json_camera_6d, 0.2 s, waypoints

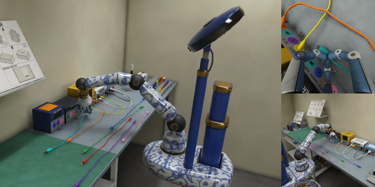R -352 122 1792, -1 71 70, -15 69 -71, 5, tips 0 -12 131, 8 3 132, -9 4 132. Base. Camera 1573, 8 -94 -33
{"arm": {"position": [-0.352, 0.122, 1.792], "rotation": [0.989, 0.113, -0.095, -0.147, 0.692, -0.707], "gripper": 0.005, "thumb": [0.000, -0.012, 0.131], "index": [0.008, 0.003, 0.132], "middle": [-0.009, 0.004, 0.132]}, "base": [0.000, 0.000, 0.000]}

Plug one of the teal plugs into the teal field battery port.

{"arm": {"position": [-0.343, 0.110, 1.785], "rotation": [0.989, 0.114, -0.095, -0.147, 0.692, -0.707], "gripper": 0.000, "thumb": [0.000, -0.012, 0.131], "index": [0.005, 0.003, 0.130], "middle": [-0.006, 0.003, 0.130]}, "base": [0.000, 0.000, 0.000]}
